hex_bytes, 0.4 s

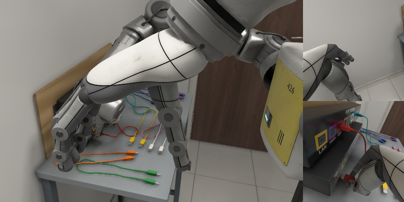R -164 533 788, -36 93 12, 26 -3 97, 2, tips 16 38 134, 17 64 135, 7 49 68, -11 47 60. L -19 189 242, 0 100 0, 100 0 -9, 104, tips 9 10 133, 25 -112 135, 6 -113 135, -11 -113 131. Base. Camera 585, 2 46 89, 100 -4 0

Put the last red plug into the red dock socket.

8107FC80D800800800FFF7EC79E8337EC86382F8017FF7F1800800800800800800800800800000800800800800800800800800800800800800800800800
